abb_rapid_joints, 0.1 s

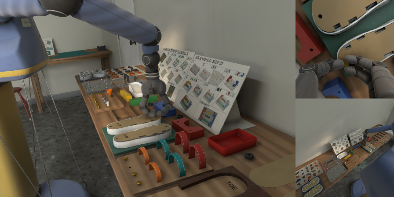R joints 90 47 -113 100 -68 -4 -21, 742 -329 28, 0 0 -100, -96 28 0, 2, tips 0 -14 159, 15 10 160, -15 10 160. Torso joints 783. Base. Camera 672 -1404 474, 3 95 -32, 99 -7 -9
MoveAbsJ [90.2,46.8,-112.7,99.7,-68.0,-4.1,-21.5], vmax, fine, tool0;
g_MoveTo 1.7;
Set_thumb [0.0,-14.2,158.6];
Set_index [15.2,9.7,159.7];
Set_middle [-15.2,10.2,159.5];
Set_torso [783.2];
Set_base [0.0,0.0,0.0];

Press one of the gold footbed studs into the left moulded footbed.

g_MoveTo 0.0;
Set_thumb [0.0,-12.2,157.2];
Set_index [15.2,8.4,158.9];
Set_middle [-15.2,9.0,159.1];
